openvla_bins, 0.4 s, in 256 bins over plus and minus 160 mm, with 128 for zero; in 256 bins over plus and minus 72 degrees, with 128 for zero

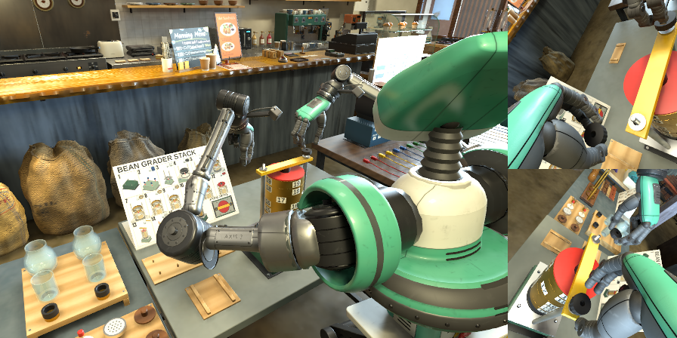R 171 -83 1037, -3 89 46, -88 20 -43, 40, tips 15 19 125, 24 74 125, 6 75 125, -10 40 66, -21 39 60. L -25 -30 973, -2 89 46, -13 45 -88, 24, tips 15 -26 124, 24 -65 126, 6 -66 125, -11 -43 56, -22 -42 51. Base. Camera 790, 1 -89 -45

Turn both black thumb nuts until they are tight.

129 130 127 128 127 127 107 128 128 128 128 128 128 128 128 128 128 128 128 128 128 128 163 109 111 128 126 127 25 128 128 128 128 128 128 128 128 128 128 128 128 128 128 128 128 128 128
